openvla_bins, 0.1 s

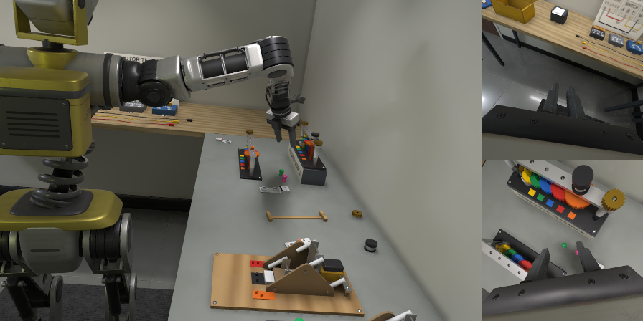R 162 -71 1275, 19 75 63, 71 33 -62, 52. L -858 -268 1188, -22 27 94, 97 1 23, 17. Base. Camera 535, 10 -92 -37

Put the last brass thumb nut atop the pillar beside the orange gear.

128 128 128 128 128 128 120 128 128 128 128 128 128 39 128 128 117
